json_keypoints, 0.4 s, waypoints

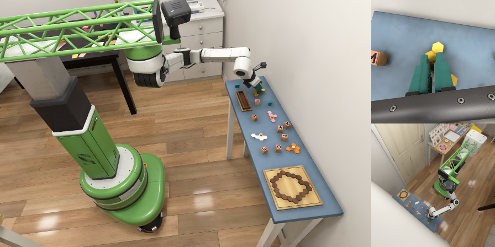R 870 215 36, 54 24 -81, 40 -92 0, 11. Base. Camera 497 -766 834, -5 69 -73, 99 -4 -10
{"arm": {"points": [805.7, 186.6, 133.5, 863.9, 229.2, 36.3, 876.6, 200.4, 36.4]}, "base": [0.0, 0.0, 0.000]}

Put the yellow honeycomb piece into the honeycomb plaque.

{"arm": {"points": [800.8, 137.3, 173.8, 865.1, 167.6, 76.6, 871.1, 148.2, 76.7]}, "base": [0.0, -0.2, 0.000]}
